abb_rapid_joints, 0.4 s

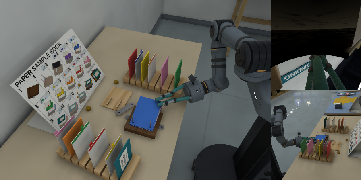R joints -27 106 97 122 59 90 -107, 498 32 64, 90 41 -14, -40 65 -65, 16. Torso joints 851. Base. Camera 514 709 832, 9 -69 -72, -99 -13 0
MoveAbsJ [-26.7,105.5,96.9,122.2,58.6,89.7,-106.9], vmax, fine, tool0;
g_MoveTo 15.8;
Set_torso [851.0];
Set_base [0.0,0.0,0.0];

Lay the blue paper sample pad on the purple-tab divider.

MoveAbsJ [-25.3,106.6,96.6,121.9,57.2,87.8,-105.3], vmax, fine, tool0;
